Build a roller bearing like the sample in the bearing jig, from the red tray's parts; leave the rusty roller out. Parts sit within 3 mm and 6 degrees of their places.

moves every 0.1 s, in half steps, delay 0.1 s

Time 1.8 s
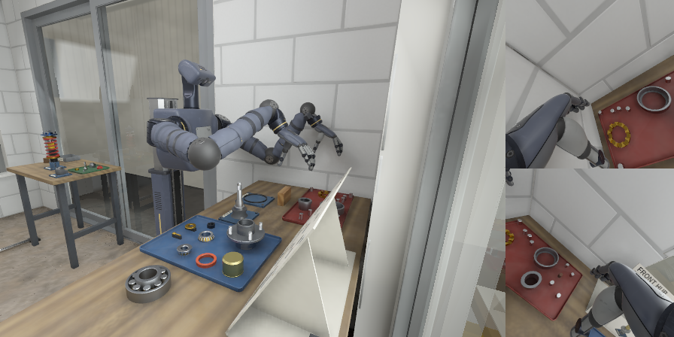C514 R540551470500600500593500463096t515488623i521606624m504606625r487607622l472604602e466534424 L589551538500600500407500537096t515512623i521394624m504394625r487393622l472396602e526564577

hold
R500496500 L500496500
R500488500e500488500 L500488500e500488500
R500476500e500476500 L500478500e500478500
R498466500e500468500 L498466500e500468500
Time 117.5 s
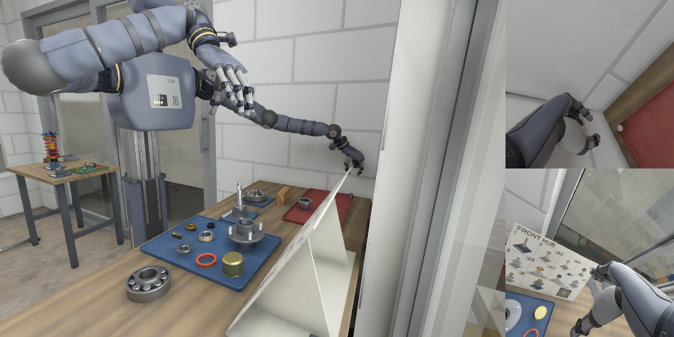C514 R488503385500600500575500433096t515488623i521606624m504606625r487607622l472604602e403486368 L622574533514595527412500547014t515474625i515433625m506456574r490460566l479461560e519515554

R500524500e498520500 L498522500e500522502
R498538500e498538500 L500538500500502500500e500538500
R500550500e498548500 L502548500e500546498
R500554500e498550500 L502554498e500548496
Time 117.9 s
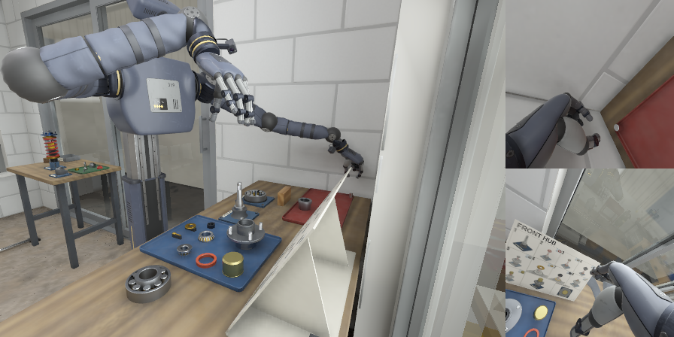C514 R488508386500600500575500433096t515488623i521606624m504606625r487607622l472604602e403490368 L622579534515595527412500548014t515474625i515433625m506456574r490460566l479461560e519519554

R500548500e500546500 L500548500e500546498
R498542500e500542500 L498542500e500544500
R498534500e502538500 L498534502e500540504
R500520500e502528500 L500520500e500530506
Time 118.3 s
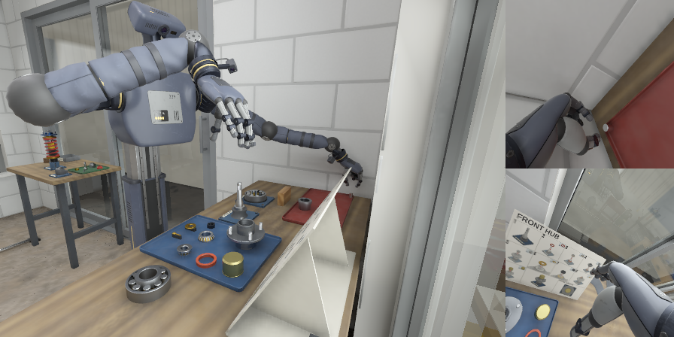C514 R488519385500600500575500433096t515488623i521606624m504606625r487607622l472604602e403501368 L622590533515595527412500548014t515474625i515433625m506456574r490460566l479461560e519530554

Le500512502
hold
R498500500
hold
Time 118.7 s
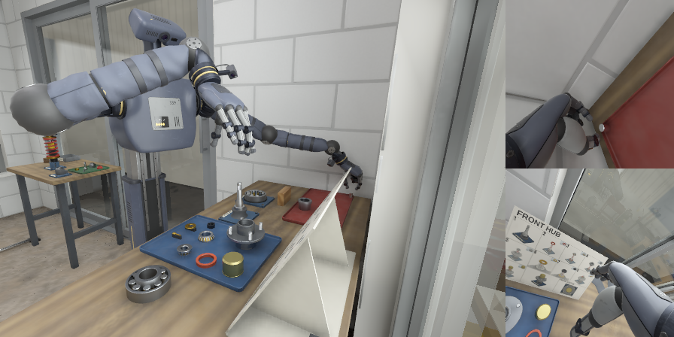C514 R488521385500600500575500433096t515488623i521606624m504606625r487607622l472604602e403504368 L622593533515595527412500548014t515474625i515433625m506456574r490460566l479461560e519533554

hold
L498518500
L494532498500500498500
L496532498
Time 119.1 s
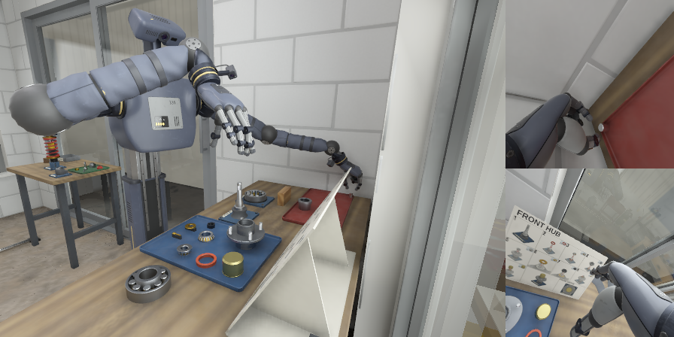C514 R488522385500600500575500433096t515488623i521606624m504606625r487607622l472604602e403504368 L622596533515595527412500548014t515474625i515433625m506456574r490460566l479461560e519535553

L498524500
L500514500
L500504500
hold
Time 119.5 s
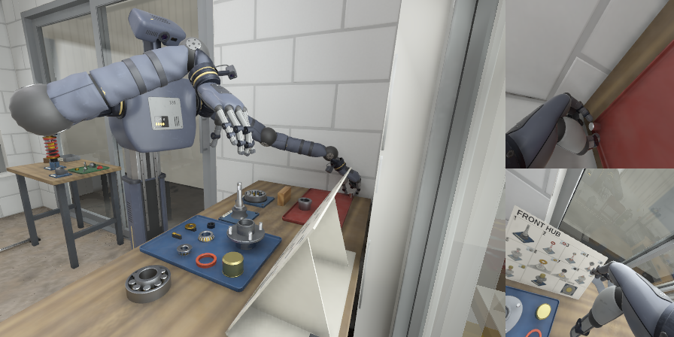C514 R488522385500600500575500433096t515488623i521606624m504606625r487607622l472604602e403504368 L621600533515595527412500548014t515474625i515433625m506456574r490460566l479461560e519536552

hold
Lt500495500i500503500
Lt500494500i500504500
Li500504500
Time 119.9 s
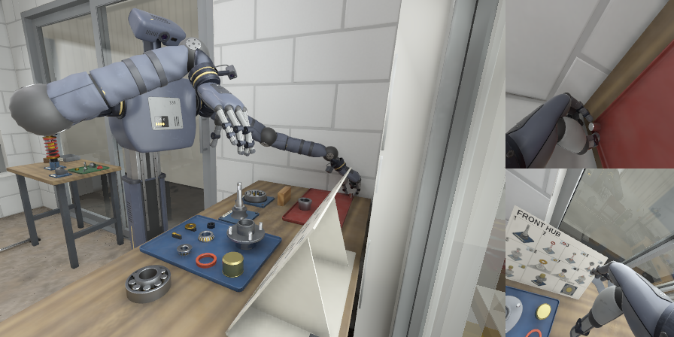C514 R488522385500600500575500433096t515488623i521606624m504606625r487607622l472604602e403504368 L621600533515595527412500548012t515472625i516434625m506456574r490460566l479461560e519536552

Lt500495500i500504500
Lt500495500i500504500
Lt500495500i500504500
Lt500499499i500501499
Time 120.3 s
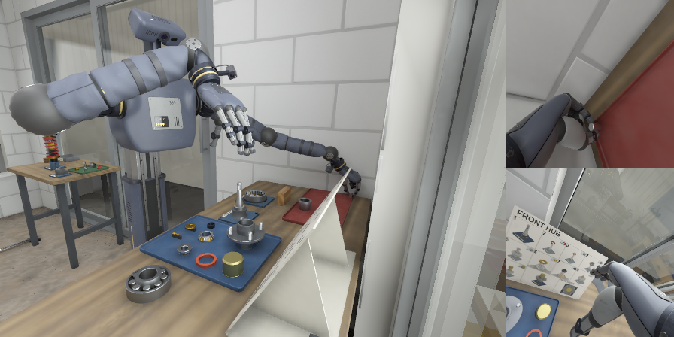C514 R488522385500600500575500433096t515488623i521606624m504606625r487607622l472604602e403504368 L621600533515595527412500548004t515466625i515438626m506456574r490460566l479461560e519536552

Lt500495498i500505498m500500498r500500498l500500499
Lm500500497r500500497l501500497
hold
Lm500500497r500500497l501500497
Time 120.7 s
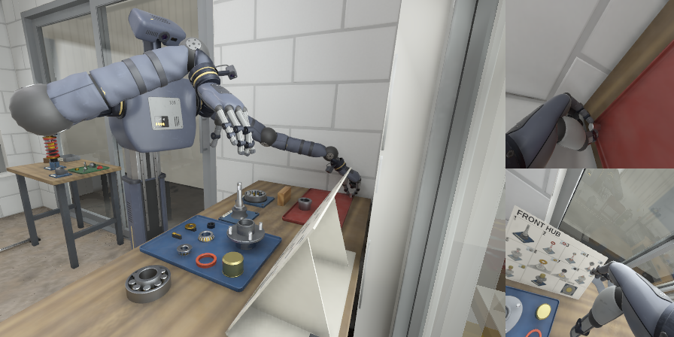C514 R488522385500600500575500433096t515488623i521606624m504606625r487607622l472604602e403504368 L621600533515595527412500548004t515466624i515439625m506456572r490460563l479461557e519536552

Lm500500497
Lm500500497r500499498l500499498
R500498500
R500490500e500492500 L500490500e500488500
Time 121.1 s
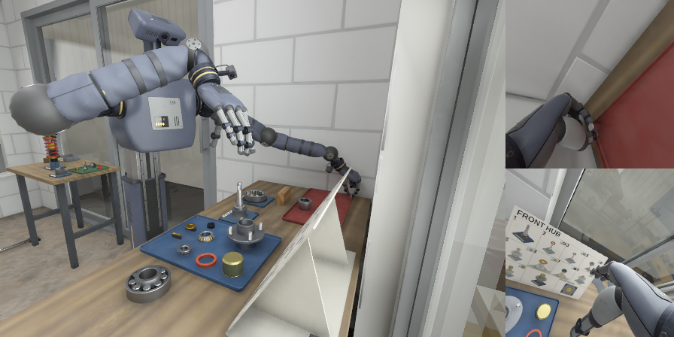C514 R488522385500600500575500433096t515488623i521606624m504606625r487607622l472604602e403504368 L621600533515595527412500548004t515466624i515439625m506456568r490459561l479460555e519536552

R500474500e500476500 L500474500m500500499r499499499e500472500
R498460500e500460500 L500458500e500460502
R498450500e502454500 L498448500e500458506
R498450500e502456500 L498448502e500458506
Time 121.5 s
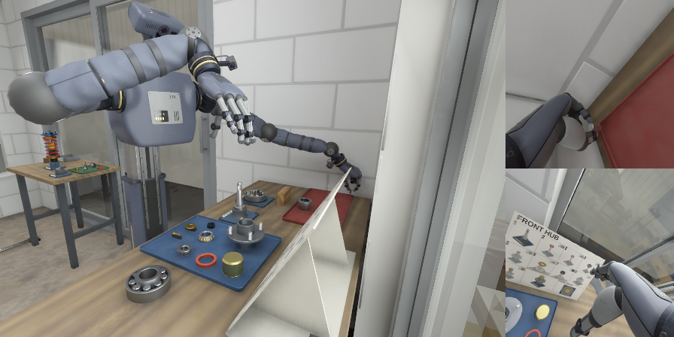C514 R488515385500600500575500433096t515488623i521606624m504606625r487607622l472604602e403499368 L622593533515595527412500548004t515466624i515439625m506456568r490459560l479460555e519531552

R500458500e500458500 L498458502e500458500
R500460500e500458500 L500460500e500458498
R500464500e498462500 L500464498e500460496
R500476500e498470500 L500474500e500466492
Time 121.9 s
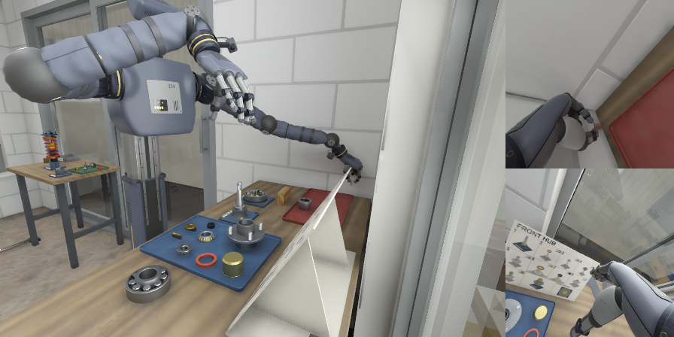C514 R488504385500600500575500433096t515488623i521606624m504606625r487607622l472604602e403487368 L622582533515595527412501548004t515466624i515439625m506456568r490459560l479460555e519519553

R498492500 Le500484494
hold
hold
hold
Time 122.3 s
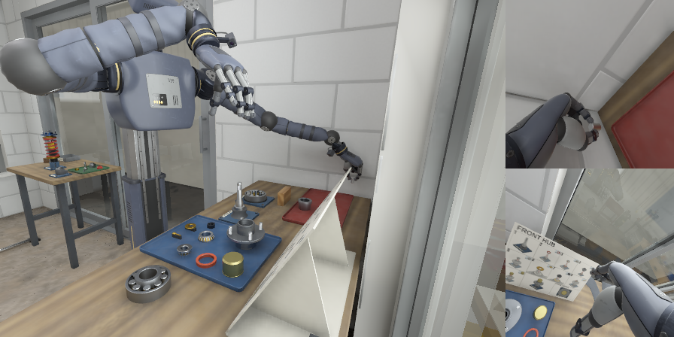C514 R488503385500600500575500433096t515488623i521606624m504606625r487607622l472604602e403485368 L621581533515595527412500548004t515466624i515439625m506456568r490459560l479460555e519517552

hold
L494482498
L484466498
L462462496500498500500
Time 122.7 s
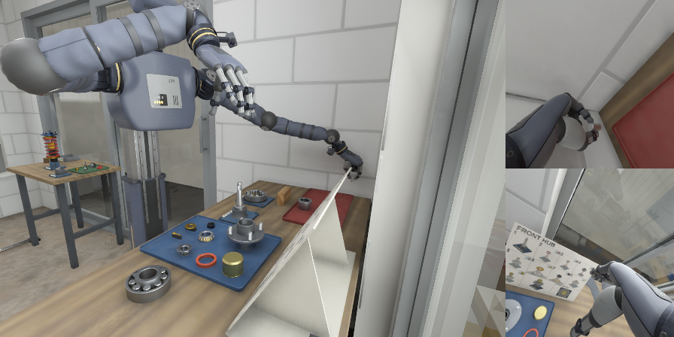C514 R488503385500600500575500433096t515488623i521606624m504606625r487607622l472604602e403485368 L620578533516595527412501548004t515466624i515439625m506456568r490459560l479460555e518516556

L434468489500496500500
L406480485
L386492481500496502500
L376498479
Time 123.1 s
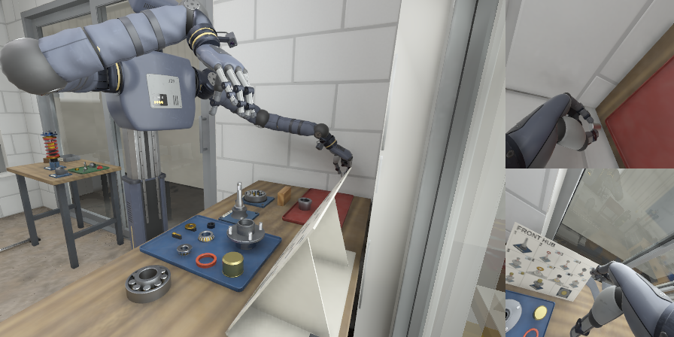C514 R488503386500600500575500433096t515488623i521606624m504606625r487607622l472604602e403485368 L601573530515595528411501546004t515466624i515439625m506456568r490459560l479460555e509513575

L374500477500496502500
L374502477500496502500e473452556
L374502479498496502500e478454546
L372500479
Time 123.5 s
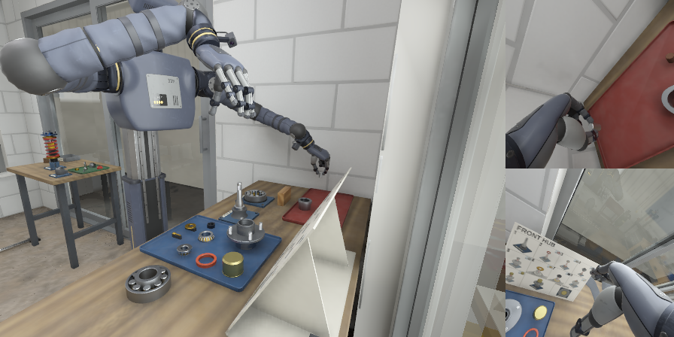C514 R488503385500600500575500433096t515488623i521606624m504606625r487607622l472604602e403485368 L573573525514595528410501543004t515466624i515439625m506456568r490459560l479460555e502504587

L372500479500498502500
L374500481
L374500481
L376500481500502502500
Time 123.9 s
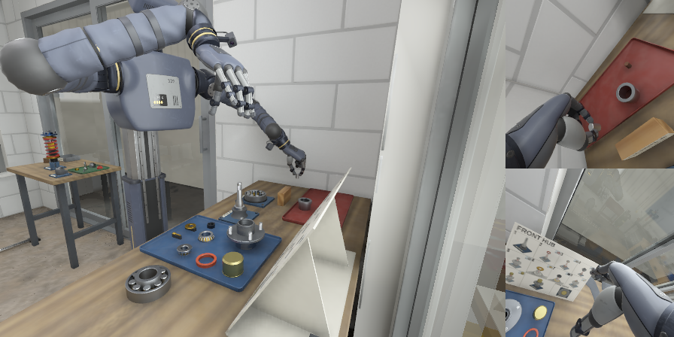C514 R488503385500600500575500433096t515488623i521606624m504606625r487607622l472604602e403485368 L549573521514595528410501543004t515466624i515439625m506456568r490459560l479460555e499501592

L378504481
L384514481502504502500
L394526483500506502500
L418548487500506500500
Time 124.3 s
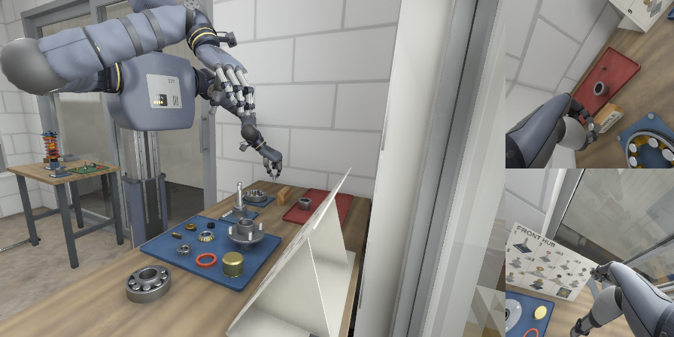C514 R488503385500600500575500433096t515488623i521606624m504606625r487607622l472604602e403485368 L520576516514595527411500546004t515466624i515439625m506456568r490459560l479460555e488512594

L442566489500504500500e456556492
L468560494500504502500
L488544498
L498522500
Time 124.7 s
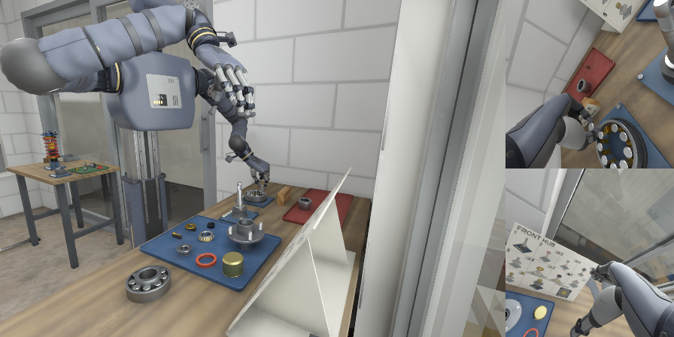C514 R488503385500600500575500433096t515488623i521606624m504606625r487607622l472604602e403485368 L511588515515595527412500548004t515466624i515439625m506456568r490459560l479460555e481521592

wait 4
L500500500
hold
hold
L500512500
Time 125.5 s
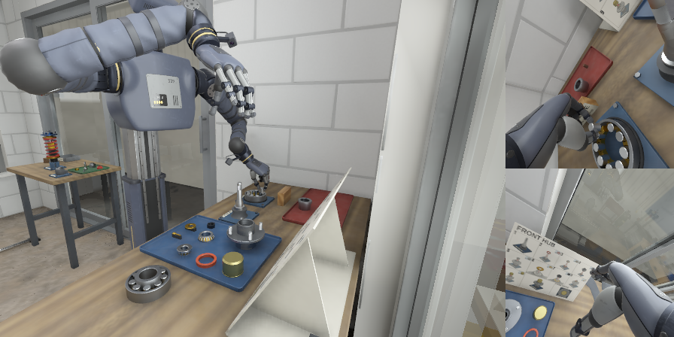C514 R488503385500600500575500433096t515488623i521606624m504606625r487607622l472604602e403485368 L511589515515595527413500548004t515466624i515439625m506456568r490459560l479460555e481521592

L500526500
L498526500
L500518500
L500508500
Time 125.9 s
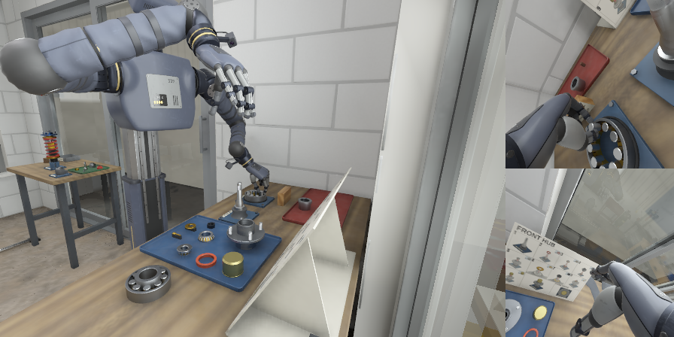C514 R488503385500600500575500433096t515488623i521606624m504606625r487607622l472604602e403485368 L511594515515595527412500548004t515466624i515439625m506456568r490459560l479460555e479523591

hold
hold
Lt501498500i500502500
L500500500500498500500t500499500i500501500
Lt500502500i500499500
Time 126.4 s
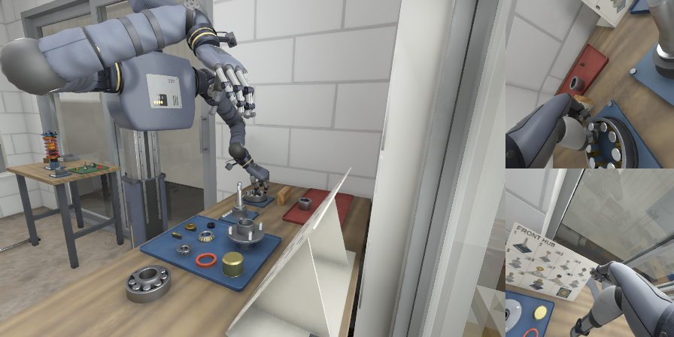C514 R488503385500600500575500433096t515488623i521606624m504606625r487607622l472604602e403485368 L511594515515595527412500548004t515466624i515438625m506456568r490459560l479460555e479523591

L500500500500498500500t500503500i500497500
Lt500504500i500496500
L500496500500498500500t500509500i500491500m500500502r500500501l500500501
L502484500t500517500i500484500r500501503l500500502
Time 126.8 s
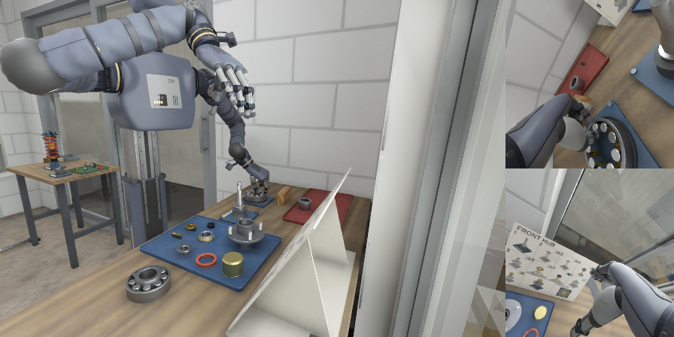C514 R488503385500600500575500433096t515488623i521606624m504606625r487607622l472604602e403485368 L511594515514595527412500547009t515470625i515435625m506456568r490459560l479460555e478524591

L504466498t500523500i499477500m500500502r500502503l500500503
L516444494498502500500t500520500m500500505r500501503l500500502
L534430488494504502500i500490500r500500502l500500502e548452508
L562430479490508506500r500500502
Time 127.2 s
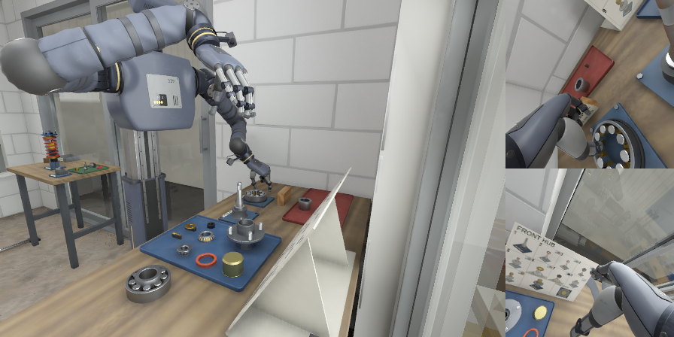C514 R488503385500600500575500433096t515488623i521606624m504606625r487607622l472604602e403485368 L513587514514595527412500547041t515491625i515413626m506456571r490460563l478460557e481521592

L590442469486510510500m500500501r500500502
L606466463482510512500l501501501
L612490459480510512500
L610514461482510512500
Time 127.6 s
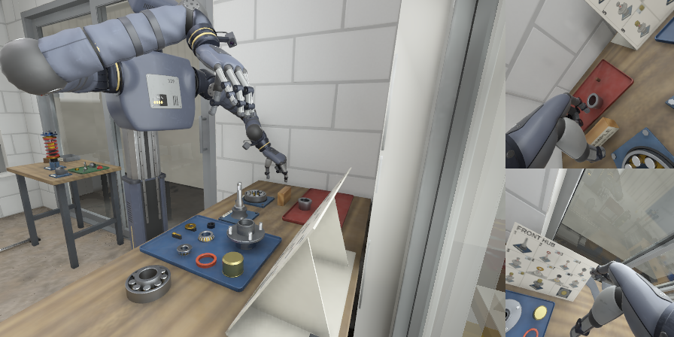C514 R488503385500600500575500433096t515488623i521606624m504606625r487607622l472604602e403485368 L531575507509598516415499553048t515496625i515411626m506456574r490460566l478460559e494508591

L604532463482508510500
L584550469484506508500
L562558479490506506500
R500500500 L534554488494504502500
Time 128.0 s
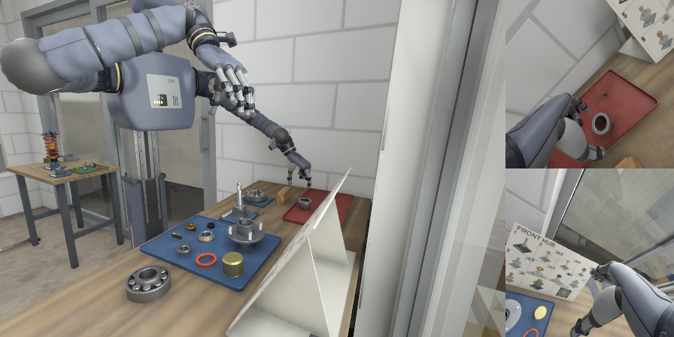C514 R488503385500600500575500433096t515488623i521606624m504606625r487607622l472604602e403485368 L553581499502600503419500558048t515496625i515411626m506456574r490460566l479461559e500514584

L512540494
L500522498500500500500
L496508500
hold
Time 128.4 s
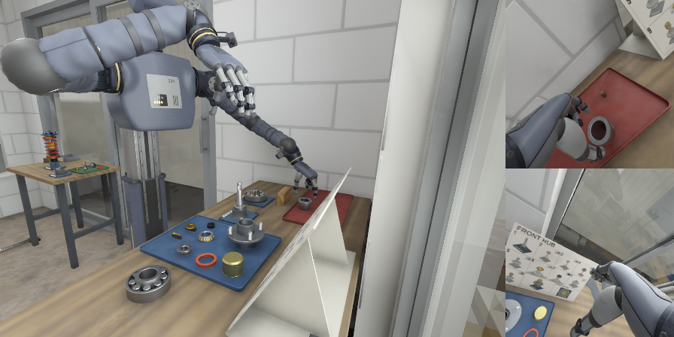C514 R488503385500600500575500433096t515488623i521606624m504606625r487607622l472604602e403485368 L558589497500600500420500559048t515496625i515411626m506456574r490460566l479461559e500520579

hold
hold
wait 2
L500514500
L502528500
